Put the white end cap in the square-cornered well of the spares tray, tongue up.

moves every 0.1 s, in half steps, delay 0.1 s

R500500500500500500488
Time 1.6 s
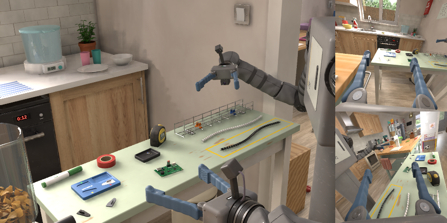C521 R538602567468507406406512533124e632632607 L499603417437507577577505563124e622617363

R489494491504502498500
R471486475509506495476
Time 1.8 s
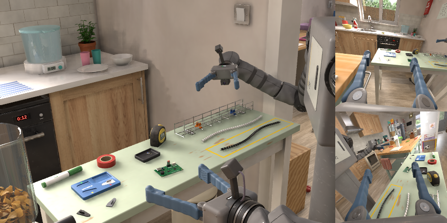C521 R538602567467507406406512533124e632632607 L499603417437507577577505563124e622617363

R443478453517512492500
R417474432523518489464
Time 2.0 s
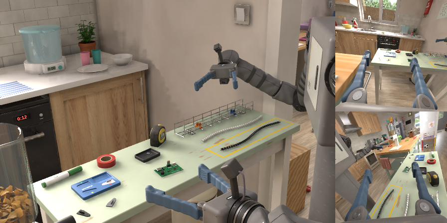C521 R534600564466511407407512536108e629632608 L499603417437507577577505563124e622617363

R399478418528522487500e406492510
R389486409530526487488e393490506
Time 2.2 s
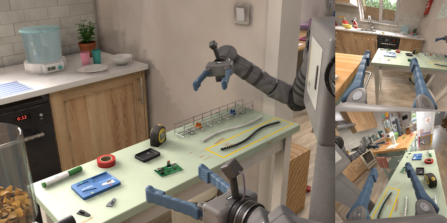C521 R527598557462520410410513541088e622631609 L499603417437507577577505563124e622617363

R388496407530526487500e385486501
R386506407530528487489e380480496
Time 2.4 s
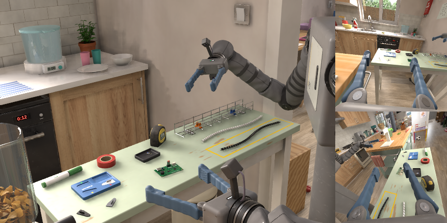C521 R518598550457529414413513548076e612630609 L499603417437507577577505563124e622617363

R386518409530526487500e376476490
R386526409530528485488e373472482
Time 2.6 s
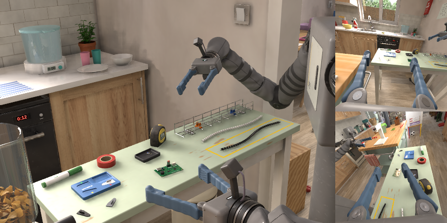C521 R509599543452537420417512555065e603628609 L499603417437507577577505563124e622617363

R389536411532526485500e370470471
R389542411532526485488
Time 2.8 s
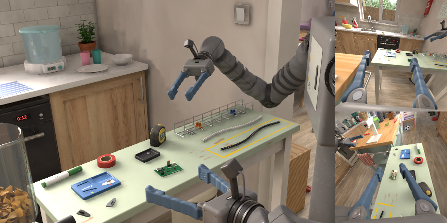C521 R500602535449546427422511561053e592626607 L499603417437507577577505563124e622617363

R391550413532526485500
R393558413532526485488
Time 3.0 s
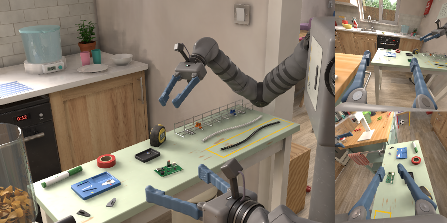C521 R491605528447554434426508567040e582623604 L499603417437507577577505563124e622617363

R397564416532526487500e385448453
R399570418530526487496e390432459
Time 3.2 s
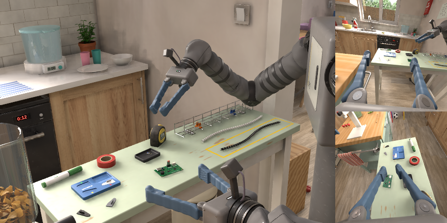C521 R483610521445561443431506572028e572620599 L499603417437507577577505563124e622617363

R402576421525520491500e403428467
R404584423e419440465
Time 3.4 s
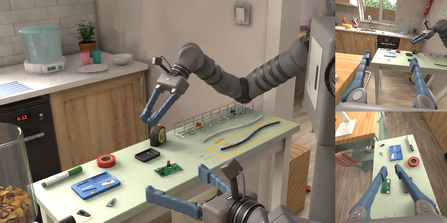C521 R475616515444567451436502577024e564614597 L499603417437507577577505563124e622617363

R408590427e439466453
R411596430
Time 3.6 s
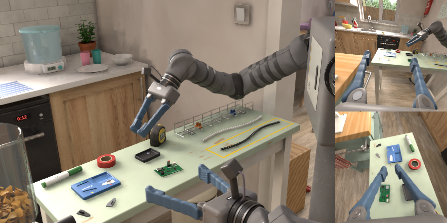C521 R467622509444569455437500578024e558610593 L499603417437507577577505563124e622617363

R421594437
R436588446
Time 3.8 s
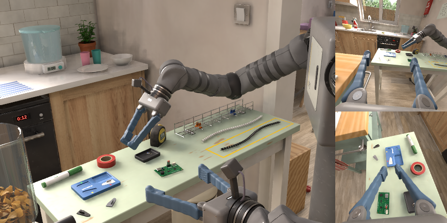C521 R461630504444569455438500578024e555611588 L499603417437507577577505563124e622617363

R452572460
R471552475e492510467
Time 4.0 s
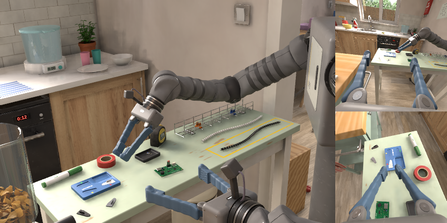C521 R456636500444569455437500578024e554612582 L499603417437507577577505563124e622617363

R483532486e494502485
hold
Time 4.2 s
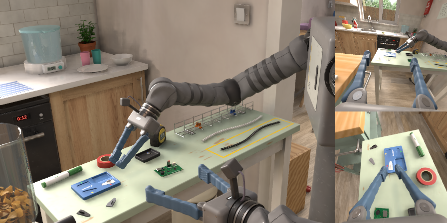C521 R454639498444569455438500578024e553613581 L499603417437507577577505563124e622617363

hold
hold
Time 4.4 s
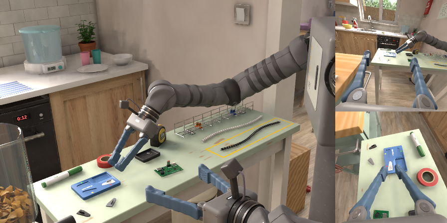C521 R454640498443569455438500578024e553613581 L499603417437507577577505563124e622617363

hold
R487504488500500500485
R476510479
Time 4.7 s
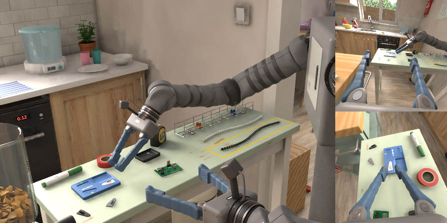C521 R454640498443569455438500578024e553613580 L499603417437507577577505563124e622617363

R465520468
R463528470
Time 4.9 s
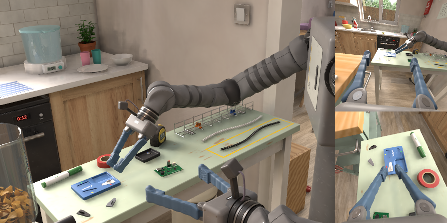C521 R452641496444569455438500578024e551612577 L499603417437507577577505563124e622617363

R469532474
R478532481
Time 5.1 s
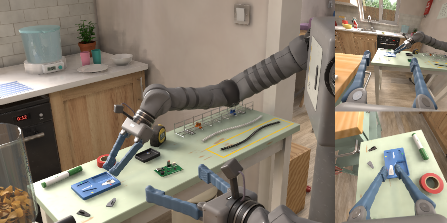C521 R449643494444569455438500578008e550612574 L499603417437507577577505563124e622617363

R489528491
R494522495
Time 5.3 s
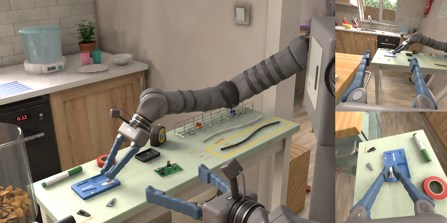C521 R447646492444569455438500578008e550613572 L499603417437507577577505563124e622617363

hold
hold
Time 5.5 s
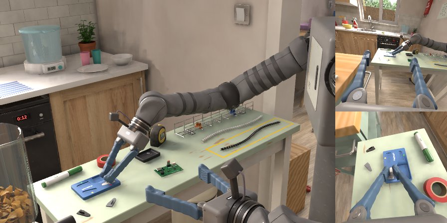C521 R447648492443569455438500578008e550613571 L499603417437507577577505563124e622617363

R500504500
hold
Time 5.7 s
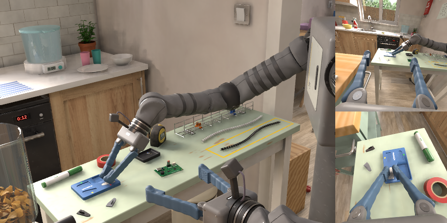C521 R447648492443569455438500578008e550613571 L499603417437507577577505563124e622617363

hold
R500506500500500500495
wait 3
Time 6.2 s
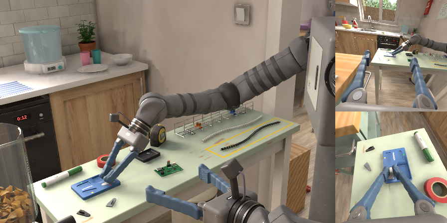C521 R447648492443569455438500578001e550613571 L499603417437507577577505563124e622617363

hold
hold
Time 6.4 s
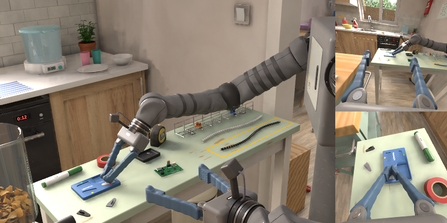C521 R447648492443569455438500578000e550613571 L499603417437507577577505563124e622617363

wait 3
R500504500
R500496500
R500488502
R498476504
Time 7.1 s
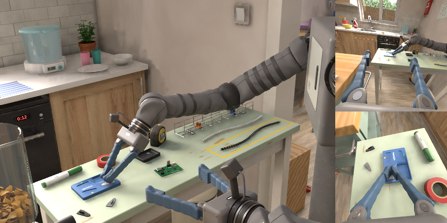C521 R447647492443569455438500578000e550613571 L499603417437507577577505563124e622617363

R493468511
R483472522
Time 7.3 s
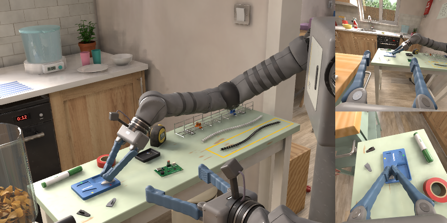C521 R446645492443569455438500578000e549612572 L499603417437507577577505563124e622617363

R476480534
R474492537
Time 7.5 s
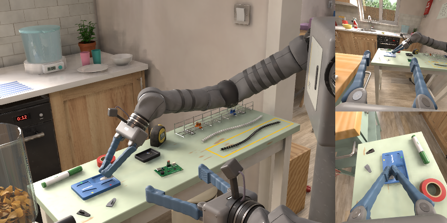C521 R445643495443569455438500578000e549610573 L499603417437507577577505563124e622617363

R474502535
R481510524
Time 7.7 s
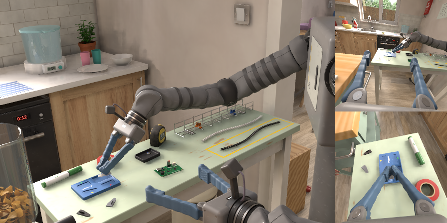C521 R443643498443569455438500578000e548609573 L499603417437507577577505563124e622617363

R488512515
hold
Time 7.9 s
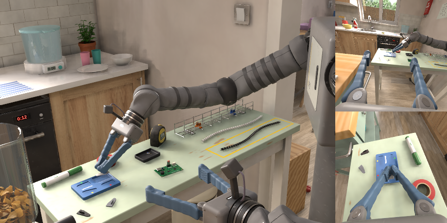C521 R441644499443569455438500578000e548609573 L499603417437507577577505563124e622617363

hold
hold
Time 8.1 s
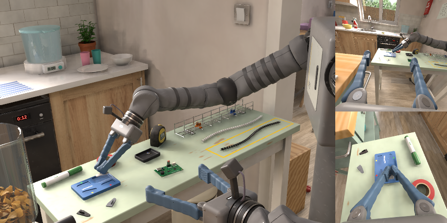C521 R441644500443569455438500578000e548609573 L499603417437507577577505563124e622617363

hold
R500512500
R502522500
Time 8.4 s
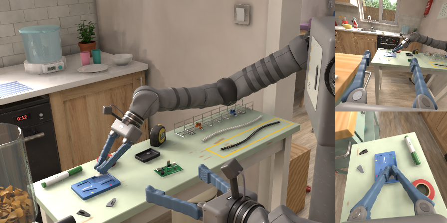C521 R441645500443569455438500578000e548610573 L499603417437507577577505563124e622617363

R502526500
R502520500
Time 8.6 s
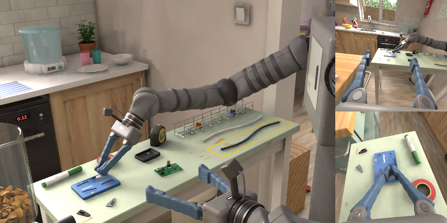C521 R441647500443569455438500578000e549611573 L499603417437507577577505563124e622617363

R500512500
hold
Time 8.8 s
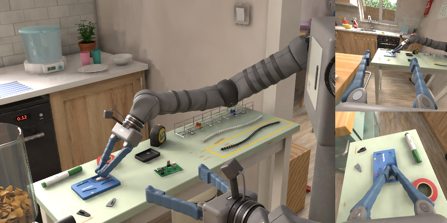C521 R441648500443569455438500578000e549611573 L499603417437507577577505563124e622617363

hold
hold
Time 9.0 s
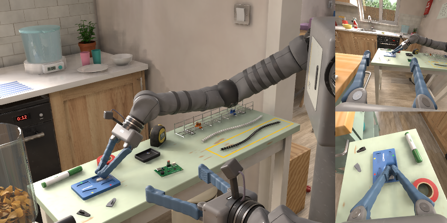C521 R441648500443569455438500578000e549611573 L499603417437507577577505563124e622617363

R500500500500500500505
hold
R500498500
R502488502
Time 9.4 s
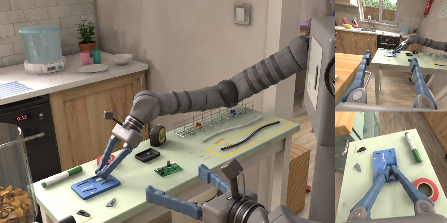C521 R441648500443569455438500578001e549611573 L499603417437507577577505563124e622617363

R504472502500500500505
R511444509500500500497
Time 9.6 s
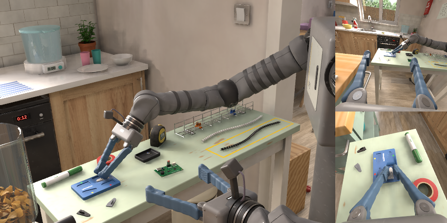C521 R442647500443569455438500578011e549611573 L499603417437507577577505563124e622617363

R522418519500500500539
R539400533e504472557
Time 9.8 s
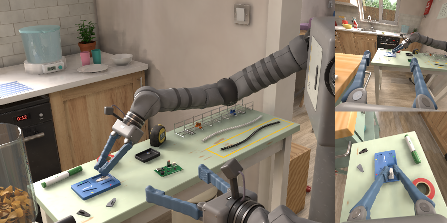C521 R443641501443569455438500578011e549609576 L499603417437507577577505563124e622617363

R550398542
R552416540
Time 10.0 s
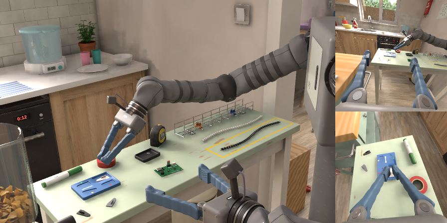C521 R446633504443569455438500578006e549607581 L499603417437507577577505563124e622617363

R542436535
R528464521
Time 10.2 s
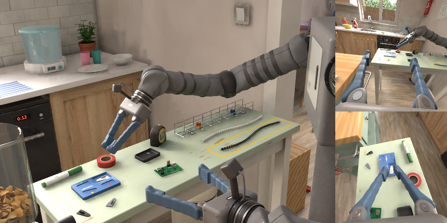C521 R450627507443569455438499578043e551605586 L499603417437507577577505563124e622617363

R515482512
hold
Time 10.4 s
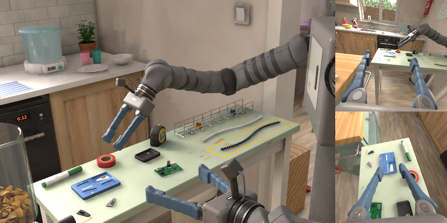C521 R452625508443569455438500578050e551604588 L499603417437507577577505563124e622617363

hold
hold
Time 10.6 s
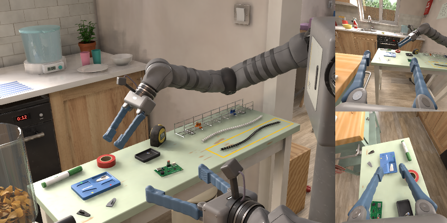C521 R452625508443569455438500578050e551604588 L499603417437507577577505563124e622617363

hold
hold
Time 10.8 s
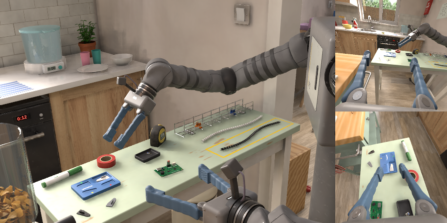C521 R452625508443569455438500578050e551604588 L499603417437507577577505563124e622617363

hold
hold
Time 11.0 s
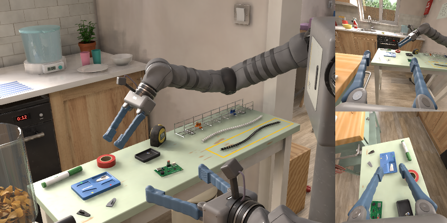C521 R452625508443569455438500578050e551604588 L499603417437507577577505563124e622617363

hold
hold
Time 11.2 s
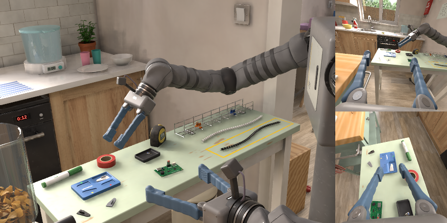C521 R452625508443569455438500578050e551604588 L499603417437507577577505563124e622617363

done
